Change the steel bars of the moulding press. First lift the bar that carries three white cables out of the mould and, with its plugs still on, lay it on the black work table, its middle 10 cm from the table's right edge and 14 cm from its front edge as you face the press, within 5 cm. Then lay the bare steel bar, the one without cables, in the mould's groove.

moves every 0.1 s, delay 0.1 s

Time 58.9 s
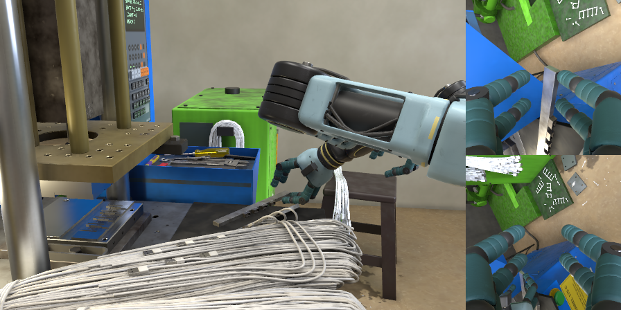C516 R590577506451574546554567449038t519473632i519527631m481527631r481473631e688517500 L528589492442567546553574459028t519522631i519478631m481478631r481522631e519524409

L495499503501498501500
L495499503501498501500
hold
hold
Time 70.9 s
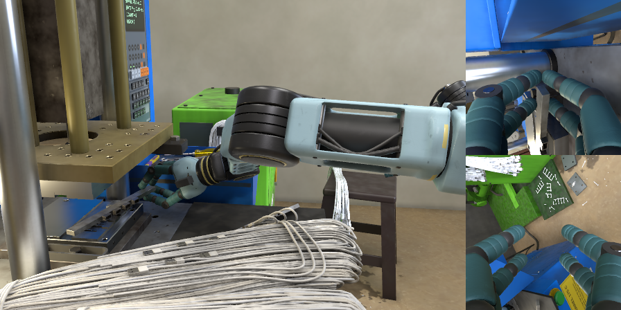C516 R590577506451574546554567449038t519473632i519527631m481527631r481473631e688517500 L453583476414538533535593487000t518506631i519491631m481485631r481510632e508531388

Lt500496498i500506497m500508498r500493497
Lt500497499i500504498m500506499r500494498
Lt500497499i500504498m500505498
Lm500505498
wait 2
Lr500489494
Lr500488494
hold
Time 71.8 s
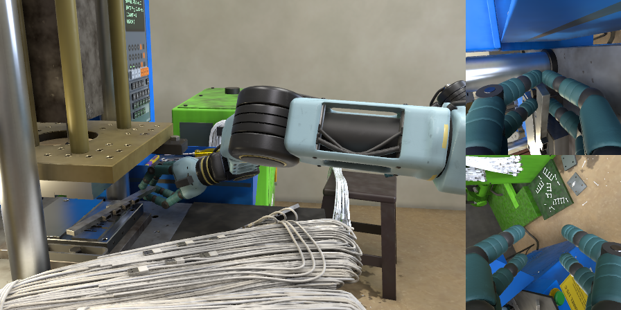C516 R590577506451574546554567449038t519473632i519527631m481527631r481473631e688517500 L453583476414538533535593487000t518505631i519492631m481486631r481509631e508531388

Lm500506498r500490495
Lm500507498r500491496
hold
hold
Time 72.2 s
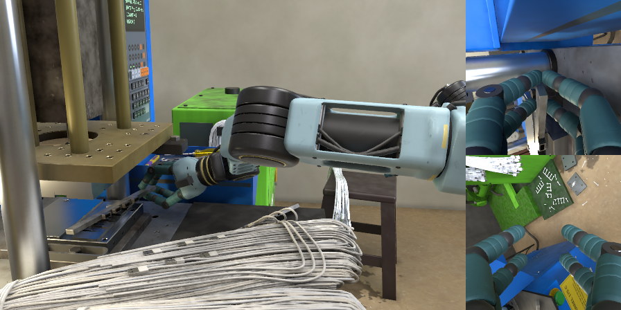C516 R590577506451574546554567449038t519473632i519527631m481527631r481473631e688517500 L453583476414538533535593487000t518505631i519492631m481485631r481507630e508531388

hold
hold
L500496499500498501500
L500493499501497501500
L498491498501495501500
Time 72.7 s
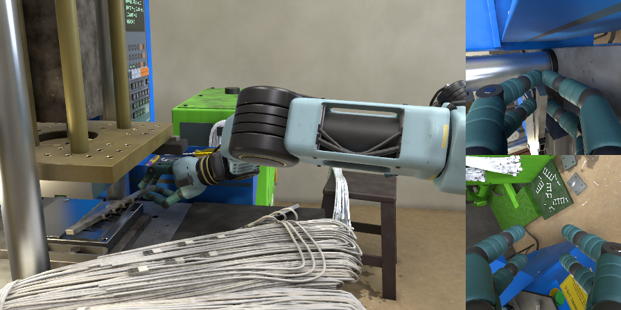C516 R590577506451574546554567449038t519473632i519527631m481527631r481473631e688517500 L453582476413537533535593488000t518505631i519492631m481485631r481507630e508531388

L497490496501494501500
L494492493501492501500
L492494491501490502500
L490496490500489502500e505499512
